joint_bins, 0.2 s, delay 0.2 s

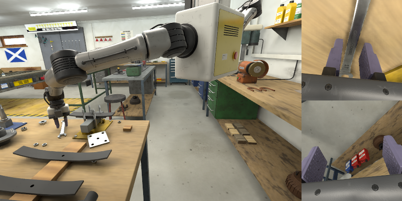R joints 20 125 -22 139 114 -68 31, 275 -415 336, 0 0 -100, 0 -100 0, 94. L joints 70 60 -96 64 91 -65 -13, 537 550 28, 0 0 -100, -31 -95 0, 30. Torso joints 441. Base. Camera -347 710 383, 70 -65 -30, -69 -72 -4

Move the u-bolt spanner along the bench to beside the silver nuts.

128 128 128 128 128 128 128 255 128 128 128 128 128 128 128 81 128 128 128 128
